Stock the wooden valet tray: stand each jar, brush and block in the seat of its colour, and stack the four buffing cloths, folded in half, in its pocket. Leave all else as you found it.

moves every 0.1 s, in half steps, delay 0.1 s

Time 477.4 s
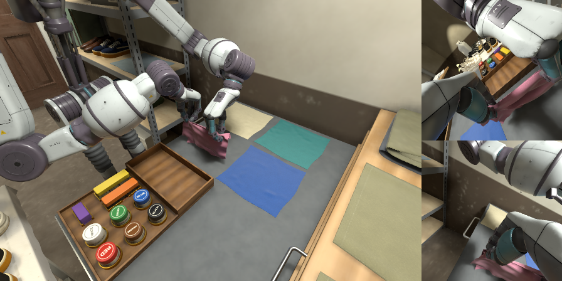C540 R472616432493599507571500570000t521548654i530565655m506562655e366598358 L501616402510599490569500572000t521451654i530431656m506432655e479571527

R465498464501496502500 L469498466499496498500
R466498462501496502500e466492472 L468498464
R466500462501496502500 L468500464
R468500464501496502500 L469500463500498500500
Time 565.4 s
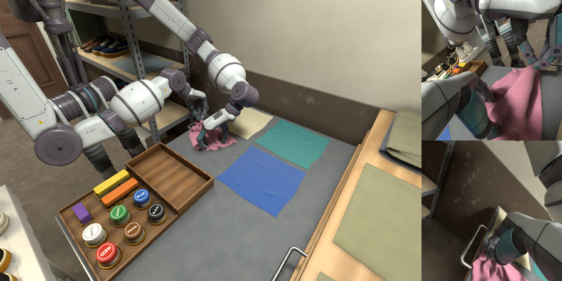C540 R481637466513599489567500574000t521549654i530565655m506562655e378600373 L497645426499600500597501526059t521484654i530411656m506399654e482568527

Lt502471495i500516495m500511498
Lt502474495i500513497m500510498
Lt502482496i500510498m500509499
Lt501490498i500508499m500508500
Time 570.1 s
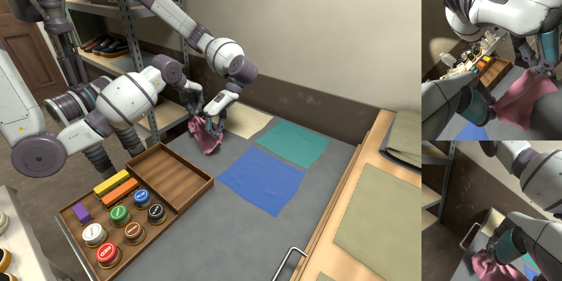C540 R476618449503600498567500574000t521549654i530565655m506562655e377597359 L500623416505600492583500555000t520451652i532437655m507434653e482565534

R488474462505500507500 L503466473496482498500
R488474465505500507500 L502464472495482496500
R486474466505500507500 L501466473495484496500
R486476463505500507500 L498464472496484498500
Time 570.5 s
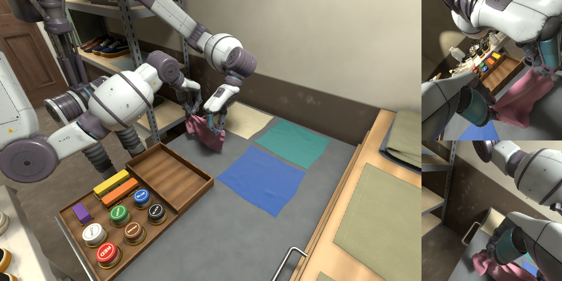C540 R473612441499600501567500574000t521549654i530565655m506562655e375595353 L501616411509599491576500565000t520451652i532437655m506434653e482565534

R488478465505500507500 L500468476496484498500
R490482468503500505500 L500472476496486498500
R491486477502500503500 L500480483496490498500
R494490487502500503500 L499486488499494498500
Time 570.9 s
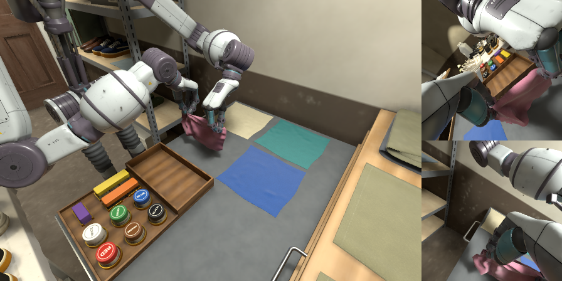C540 R471608435496600504567500574000t521549654i530565655m506562655e373593347 L501610406511599490569500573000t520451652i532437655m506434653e482565533

R497494492 L499492496
hold
hold
hold
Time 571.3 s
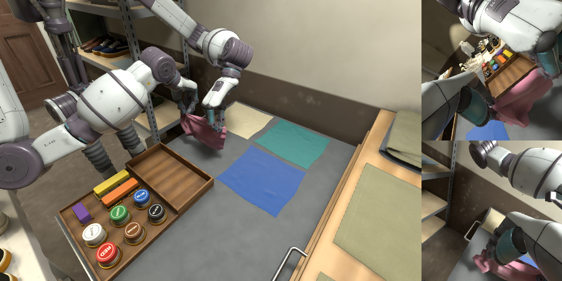C540 R470607433495600505567500574000t521549654i530565655m506562655e373592346 L501608405512599490567500574000t520451652i532437655m506434653e482565532

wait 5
R498500497 L499500496
R493502493 L496502491
R487502485 L489502481
R481504477 L482502474
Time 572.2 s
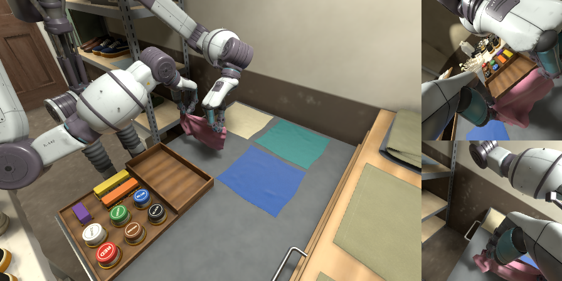C540 R470607433495600505567500574000t521549654i530565655m506562655e372592345 L500608404512599489568500574000t520451652i532437655m506434653e483566532

R475504468 L478502464
R470506465501500502500 L475504461501500502500
R468504464 L474504460
R469506463 L474504460
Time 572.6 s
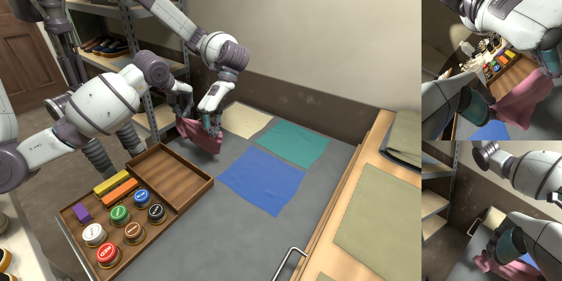C540 R465608427495600505567500574000t521549654i530565655m506562655e366591341 L496609398511599490567500574000t520451652i532437655m506434653e483568526

R469506466501500502500 L473506461
R469506466 L473506461
R468508464 L473506461
R468508464501500502500 L473506461501500502500
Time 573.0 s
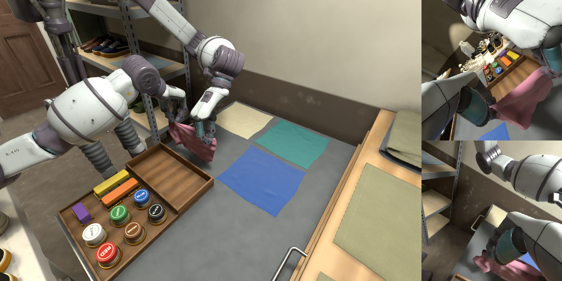C540 R459609420494600506567500574000t521549654i530565655m506562655e358588334 L491610390511599490567500574000t520451652i533437655m506434653e482572519

R467510467502500503500 L471508462
R467510467 L472508463
R467512467 L472510463
R468510469 L470510465
